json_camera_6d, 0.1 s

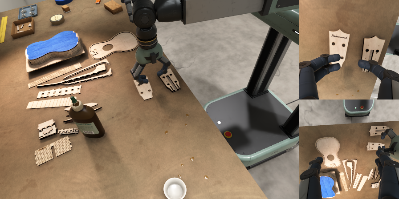R -73 -321 706, 11 63 77, 35 70 -62, 126, tips 0 -75 146, 12 74 147, -12 74 147. L 10 -76 732, 10 63 77, 92 -36 17, 37, tips 0 28 130, 12 -26 131, -12 -27 130. Camera 561, -11 -63 -77
{"right": {"position": [-0.073, -0.321, 0.706], "rotation": [0.930, -0.338, 0.146, 0.352, 0.701, -0.620], "gripper": 0.126, "thumb": [0.000, -0.075, 0.146], "index": [0.012, 0.074, 0.147], "middle": [-0.012, 0.074, 0.147]}, "left": {"position": [0.010, -0.076, 0.732], "rotation": [-0.384, -0.686, 0.618, 0.918, -0.357, 0.173], "gripper": 0.037, "thumb": [0.000, 0.028, 0.130], "index": [0.012, -0.026, 0.131], "middle": [-0.012, -0.027, 0.130]}}

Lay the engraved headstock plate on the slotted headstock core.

{"right": {"position": [-0.073, -0.321, 0.706], "rotation": [0.930, -0.338, 0.146, 0.353, 0.701, -0.620], "gripper": 0.126, "thumb": [0.000, -0.075, 0.146], "index": [0.012, 0.074, 0.147], "middle": [-0.012, 0.074, 0.147]}, "left": {"position": [0.009, -0.076, 0.733], "rotation": [-0.384, -0.686, 0.618, 0.917, -0.358, 0.173], "gripper": 0.040, "thumb": [0.000, 0.031, 0.130], "index": [0.012, -0.031, 0.132], "middle": [-0.012, -0.031, 0.132]}}
